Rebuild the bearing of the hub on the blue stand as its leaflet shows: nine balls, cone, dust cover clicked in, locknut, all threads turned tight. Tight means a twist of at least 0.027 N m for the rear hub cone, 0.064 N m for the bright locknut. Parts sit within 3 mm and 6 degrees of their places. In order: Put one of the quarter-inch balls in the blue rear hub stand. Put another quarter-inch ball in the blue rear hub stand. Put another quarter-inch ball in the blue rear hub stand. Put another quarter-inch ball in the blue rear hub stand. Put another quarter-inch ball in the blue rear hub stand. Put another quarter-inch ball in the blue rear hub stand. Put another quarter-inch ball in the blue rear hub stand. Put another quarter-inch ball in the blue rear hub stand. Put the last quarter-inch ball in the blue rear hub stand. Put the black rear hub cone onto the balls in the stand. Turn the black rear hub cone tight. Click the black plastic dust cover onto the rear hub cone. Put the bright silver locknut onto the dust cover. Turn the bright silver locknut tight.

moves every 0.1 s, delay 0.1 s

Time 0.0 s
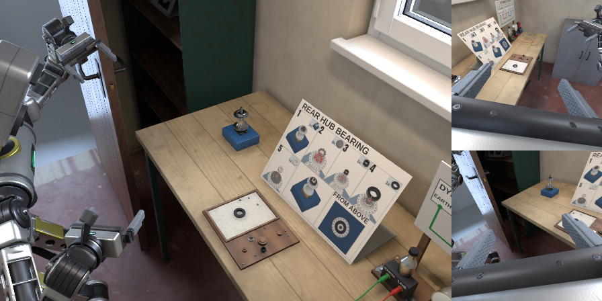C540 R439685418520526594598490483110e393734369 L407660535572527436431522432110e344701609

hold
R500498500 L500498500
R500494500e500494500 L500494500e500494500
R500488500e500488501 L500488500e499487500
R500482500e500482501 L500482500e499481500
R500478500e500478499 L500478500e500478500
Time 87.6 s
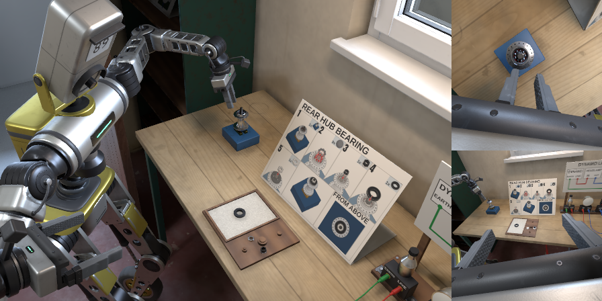C540 R448643369570526567571490430110e383692354 L507712564527596492472500404027e431669604

L503486484497488501500
L506492469496486501500
L508500455495486500500
L509506450495486500500
L509508449496485501500
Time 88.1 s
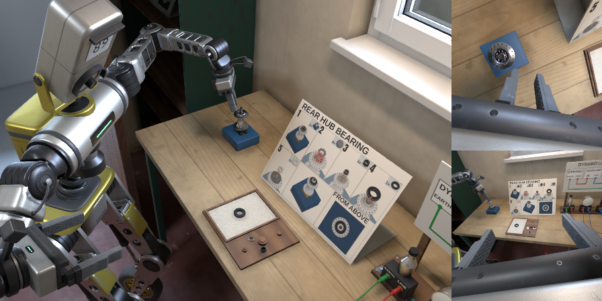C540 R448643369570526567571490430110e382692354 L510708551527596491491494401027e441667602

L509509448496485501500e546489481
L509509448495486501500e545487477
L509509448495486501500
L509509449496485501500
L509510449496485502500
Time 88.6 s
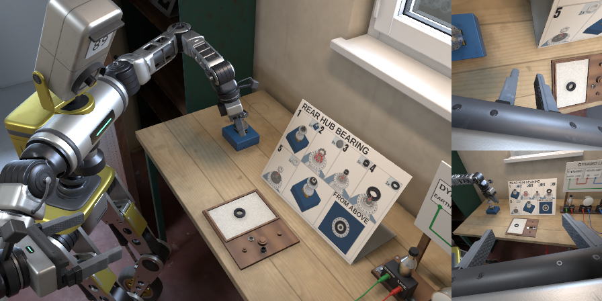C540 R448643369570526567571490430110e383692355 L515713522528596492519486403027e466662591

L508510449495485503500e539495461
L508510449496486503500
L508509449497486503500
L508510449497485504500
L508511449497485505500
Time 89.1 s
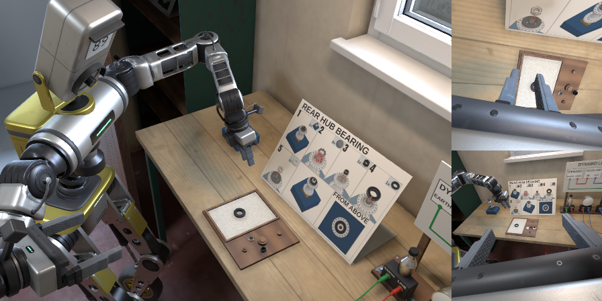C540 R448643369570526567571490430110e383692355 L519719494525597493546482413027e488660568

L508512449498486505500
L508512450498486505500
L507512450498485505500e510505448
L507514450499485506500
L508516451499485506500
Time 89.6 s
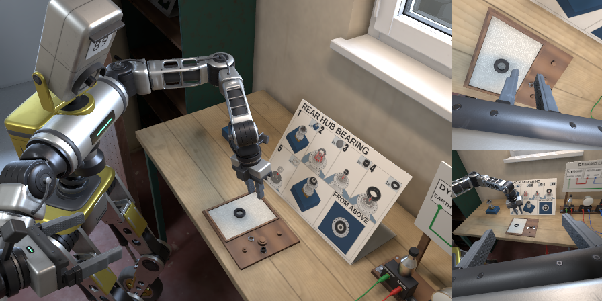C540 R448643369570526567571490430110e383692354 L524726466516599495570485430027e498664538

L507518452499485506500
L507521455500485506500
L506524461501485506500
L504523475501485506500
L502519488500487505500
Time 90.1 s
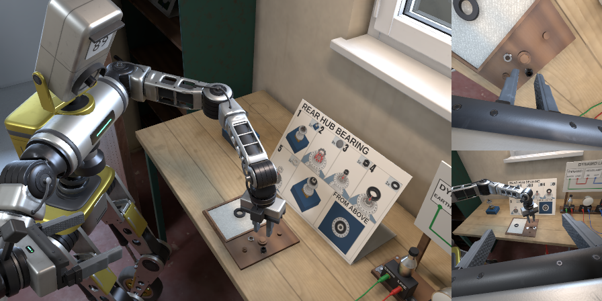C540 R448643369570526567571490430110e383692354 L527736440505600499588495453027e495672506

L501510496500493502500
L501503499500498500500
hold
L501500501500500500500
hold
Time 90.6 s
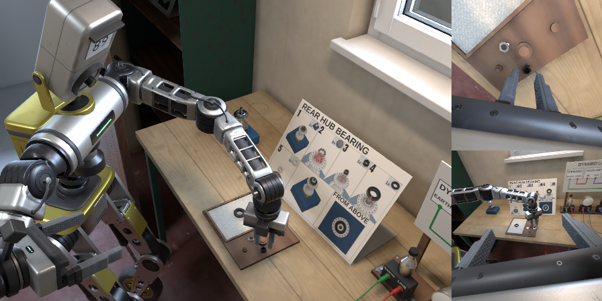C540 R448643369570526567571490430110e383692354 L527741437500600500594500465027e491675498

hold
L500506500
L500512501
L500514501
L500511500500501500500
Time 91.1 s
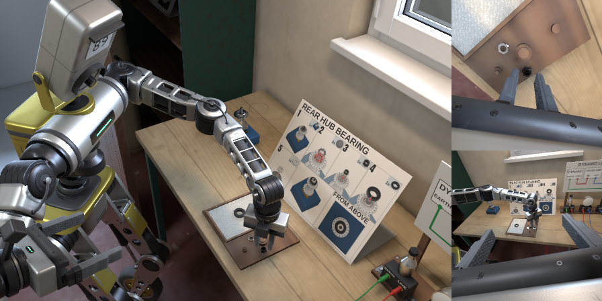C540 R448643369570526567571490430110e383692354 L528744437500600500593500465027e491677498

L500508500
L500505500
hold
hold
hold
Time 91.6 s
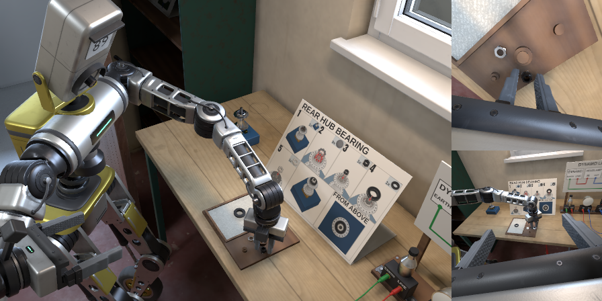C540 R448643369570526567571490430110e383692354 L528748437500600500593500464027e490679497

L500500500500500500483
hold
hold
hold
L500493504499500499500
L500482511499500496495
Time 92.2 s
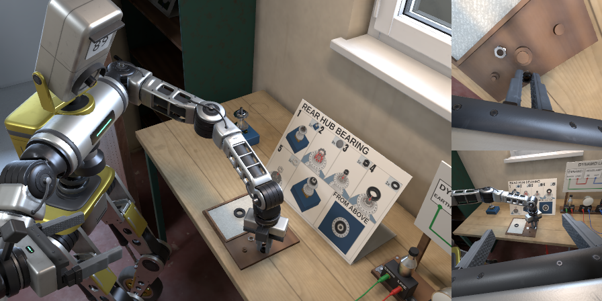C540 R448643369570526567571490430110e383692354 L528748437500600500593500464014e490679497

L501475523499500494500
L499473536498500494500
L497475545498500494500
L496478549498500494500
L497481550498499494500
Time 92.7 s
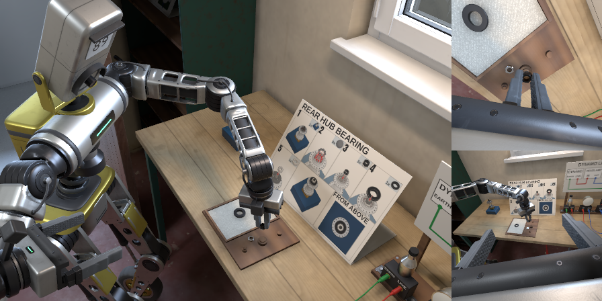C540 R448643369570526567571490430110e383692354 L527736452511599497593489464014e498670522

L497483551499499495500
L496484551499496496500
L497485551497490496500
L497486552496486497500
L496487552496486499500e479493548
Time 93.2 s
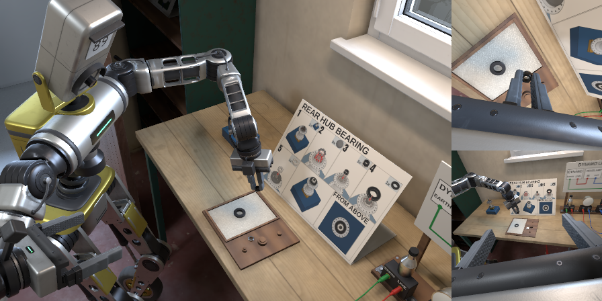C540 R448643369570526567571490430110e383692355 L525726480522597493593477472014e495664553

L496487552497486500500e475494547
L495488552497485501500e472497544
L495488552497485502500e469498541
L495488552497486503500
L495488551498486504500
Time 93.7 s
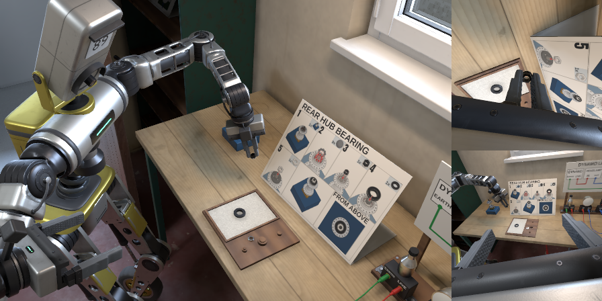C540 R448643369570526567571490430110e383692355 L522719509524597493597476500014e480662579

L495488551499486505500
L494488552499486505500
L494488553499485506500
L494489553500485507500
L494490552500486507500
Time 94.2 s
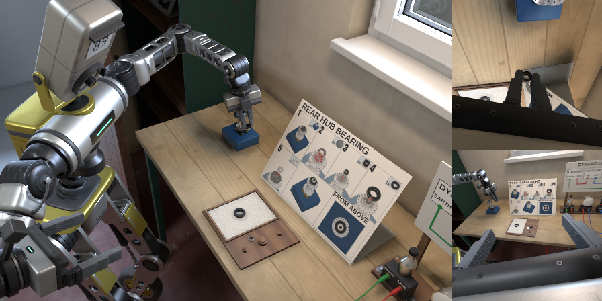C540 R448643369570526567571490430110e383692354 L519712537517598495595485528014e462663594

L494492550501486507500
L494496548501485507500
L495503538501485507500
L496511523502485507500
L498512511502489505500
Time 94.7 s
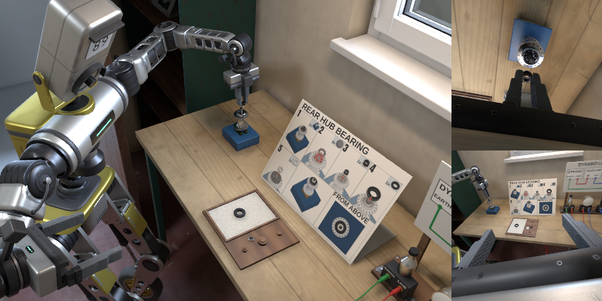C540 R448643369570526567571490430110e383692354 L516709563505600498585497553014e451664599

L499507503501495502500
hold
L500500500
hold
hold
L500501500
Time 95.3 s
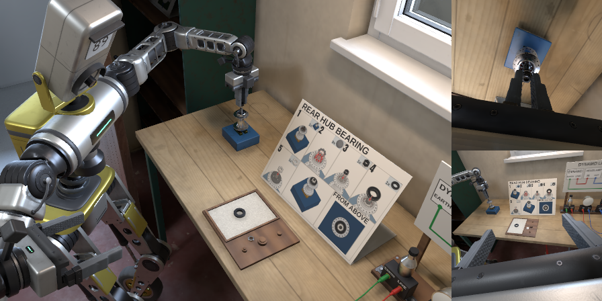C540 R448643369570526567571490430110e383692354 L515713566500600500579500562014e451665599

L500503500
L500504500
L500504500
L500504500
L500503500
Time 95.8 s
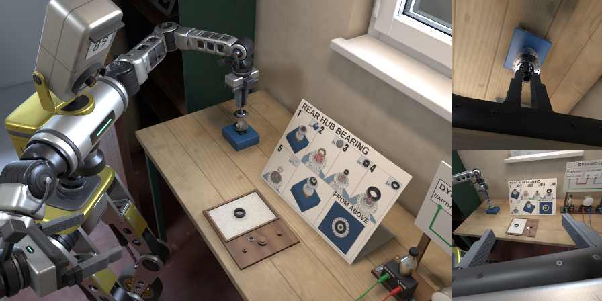C540 R448643369570526567571490430110e383692354 L515714566500600500579500562014e451665599

hold
hold
hold
L500505500500500500507
L500509500
L500510500
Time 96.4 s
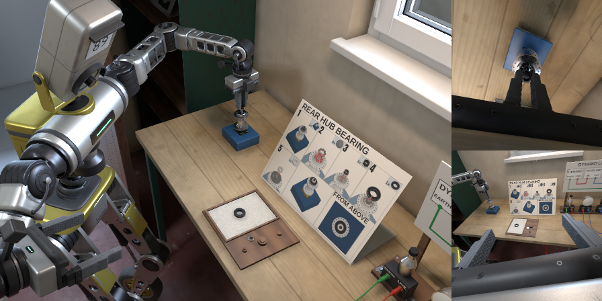C540 R448643369570526567571490430110e383692354 L515716566500600500579500562015e451665599

L500508499
L500506500
L500504500
hold
L500503500500504500500
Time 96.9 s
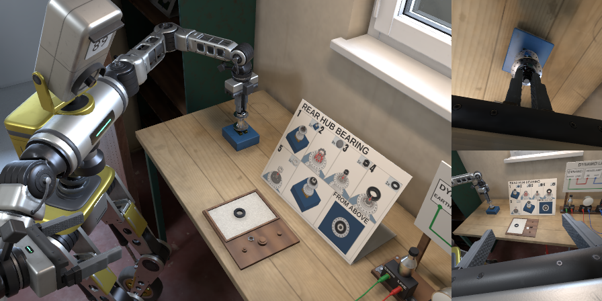C540 R447643369570526567571490430110e383692355 L515719566500600500579500562015e451665599

L500503500500523500500
L500503500500542500500
L500503500500551501500
L500503500500553501500
L500503500500554500500
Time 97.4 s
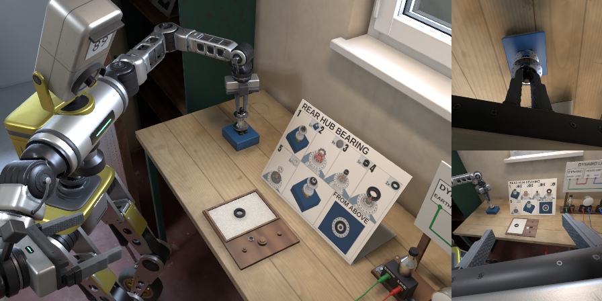C540 R448643369570526567571490430110e383692355 L515719566500600500600500503015e451665599

L500503499500554500500
L500503499500554500500
L500503499500554501500
L500503499500553501500
L500503499500553500500
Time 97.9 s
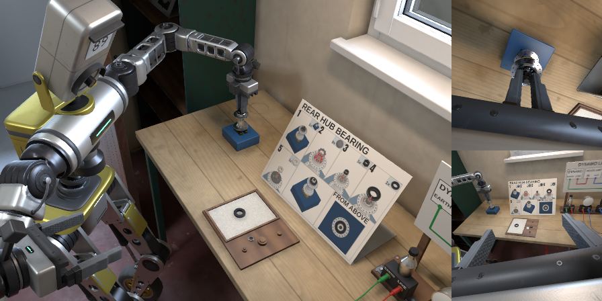C540 R448643369570526567571490430110e383692355 L516719566500600500556500417015e451665599

L500503499500554500500
L499503499500554500500
L499503500500554501500
L499502500500554501500
L499502500500553501500
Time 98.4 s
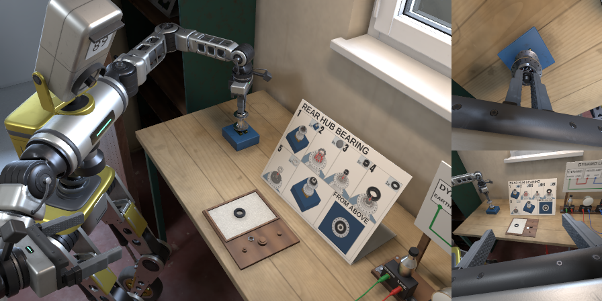C540 R448643369570526567571490430110e383692354 L516719566500600500459500409015e451665599

L499502500500553500500
L499502500500554500500
L499502500500554501500
L499502500500554501500
L499502500500554500500
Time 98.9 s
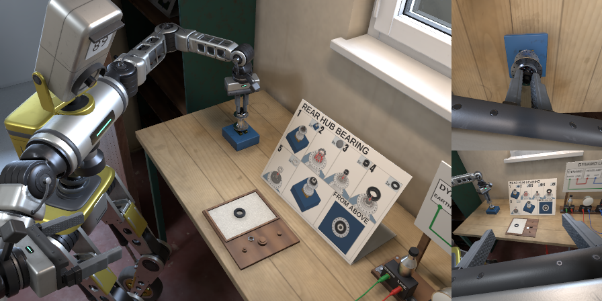C540 R448643369570526567571490430110e383692354 L515719566500600500401500486015e451665599

L499502501500553500500
L499502501500553501500
L500502501500554501500
L500502501500554500500
L500502501500553500500
